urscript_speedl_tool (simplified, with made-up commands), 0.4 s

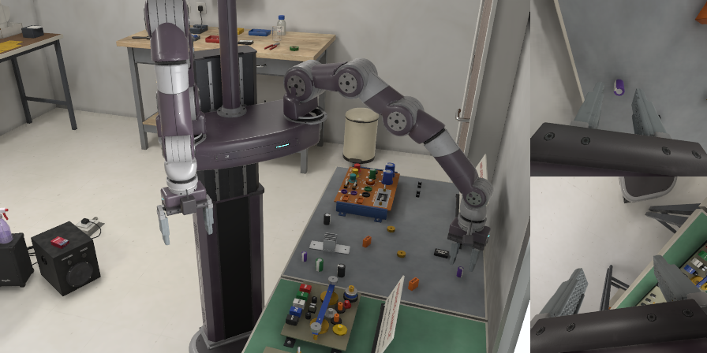R -195 693 1009, 0 100 0, 91 0 40, 94. L 534 888 1132, 0 100 1, -82 -1 57, 41. Base. Camera 938, -1 47 88, 100 1 0

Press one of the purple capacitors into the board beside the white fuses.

right: speedl(in_tool([0.000, 0.000, 0.000, 0.00, 0.00, 0.00]), a=5)
right: rq_move(0)
left: speedl(in_tool([0.000, -0.002, 0.057, 0.00, 0.00, 0.00]), a=5)
left: rq_move(143)
set_base([0.000, 0.000, 0.000])
